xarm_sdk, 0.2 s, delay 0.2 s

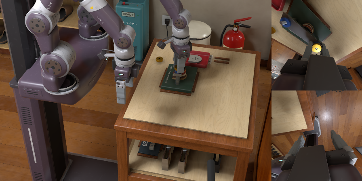R 299 -175 194, -1 0 -100, 0 -100 0, 94. L 439 140 114, 0 0 -100, 50 -86 0, 31. Base. Camera 659 -1408 1162, -20 77 -60, 97 25 -1
right.set_servo_cartesian([299.4, -175.1, 194.2, 179.9, 0.4, 0.0])
right.set_gripper_position(850)
left.set_servo_cartesian([439.5, 140.5, 114.2, -179.8, 0.2, 30.3])
left.set_gripper_position(280)
base.move(0.0, 0.0, 0.0)

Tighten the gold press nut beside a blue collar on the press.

right.set_servo_cartesian([298.8, -175.5, 194.3, 179.9, 0.4, 0.0])
left.set_servo_cartesian([437.1, 140.3, 113.5, -180.3, 0.2, -25.8])
left.set_gripper_position(189)
